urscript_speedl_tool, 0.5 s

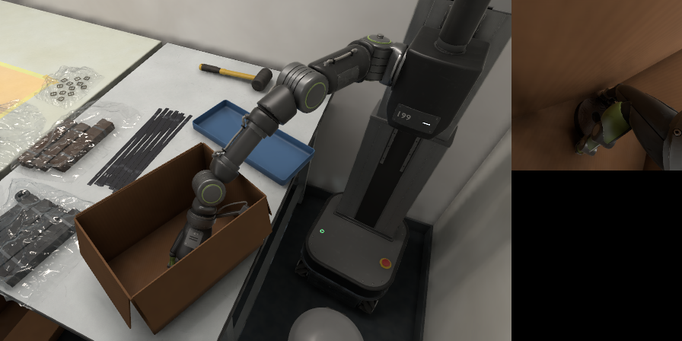R -121 775 362, -6 100 4, -33 2 -94, 83, tips 16 -3 113, 25 101 109, 6 103 113, -12 103 109, -30 99 90. Camera 797, 2 75 66, 100 -2 0

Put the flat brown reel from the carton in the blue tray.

speedl(in_tool([0.000, 0.000, 0.003, 0.00, 0.00, 0.00]), a=5)
rq_move(66)
set_thumb([0.000, 0.008, -0.001])
set_index([0.000, 0.004, -0.002])
set_middle([0.000, -0.010, 0.000])
set_ring([0.000, -0.006, 0.001])
set_little([0.000, -0.006, 0.002])
